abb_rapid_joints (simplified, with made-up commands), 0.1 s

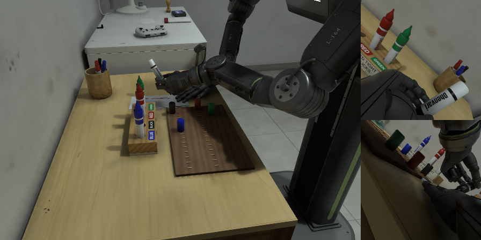R joints 12 55 -74 106 -57 -29 104, 370 -152 707, 35 21 -91, 79 45 41, 25, tips 46 87 63, 22 121 81, 4 129 86, -15 122 82, -34 103 72. L joints 29 6 -77 85 142 54 -7, 492 -151 829, 51 -82 -25, -79 -56 24, 15, tips 12 -23 104, 20 -51 105, 5 -51 105, -9 -35 47, -18 -35 43. Torso joints 737. Base. Camera 555 682 1195, -13 -83 -54, -99 16 -1
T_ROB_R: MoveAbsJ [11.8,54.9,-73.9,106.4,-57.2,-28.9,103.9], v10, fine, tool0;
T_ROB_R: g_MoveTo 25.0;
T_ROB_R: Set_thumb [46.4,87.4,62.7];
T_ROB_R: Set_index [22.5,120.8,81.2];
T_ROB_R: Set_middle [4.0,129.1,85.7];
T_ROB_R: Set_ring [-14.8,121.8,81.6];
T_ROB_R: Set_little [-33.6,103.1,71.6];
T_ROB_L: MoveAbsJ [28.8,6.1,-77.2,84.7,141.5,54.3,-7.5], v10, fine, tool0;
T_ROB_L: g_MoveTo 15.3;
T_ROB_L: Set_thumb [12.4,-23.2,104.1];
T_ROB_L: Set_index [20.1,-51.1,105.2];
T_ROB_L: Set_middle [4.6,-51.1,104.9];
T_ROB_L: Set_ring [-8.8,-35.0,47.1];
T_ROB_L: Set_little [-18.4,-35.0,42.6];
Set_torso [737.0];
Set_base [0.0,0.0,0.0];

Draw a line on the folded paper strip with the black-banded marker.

T_ROB_R: MoveAbsJ [12.0,54.8,-74.1,106.3,-56.6,-28.8,103.5], v10, fine, tool0;
T_ROB_R: g_MoveTo 23.6;
T_ROB_R: Set_thumb [46.4,87.4,62.6];
T_ROB_R: Set_index [22.7,119.8,81.2];
T_ROB_R: Set_middle [4.5,126.0,88.7];
T_ROB_R: Set_ring [-14.8,120.9,82.4];
T_ROB_R: Set_little [-33.8,102.8,71.8];
T_ROB_L: MoveAbsJ [27.6,4.4,-74.6,82.8,145.3,53.6,-4.8], v150, fine, tool0;
T_ROB_L: g_MoveTo 0.3;
T_ROB_L: Set_thumb [13.7,-40.2,98.4];
T_ROB_L: Set_index [18.1,-41.9,102.2];
T_ROB_L: Set_middle [4.8,-42.8,100.9];
T_ROB_L: Set_ring [-9.0,-35.1,47.1];
T_ROB_L: Set_little [-18.0,-35.0,42.5];
Set_base [0.1,0.0,0.0];
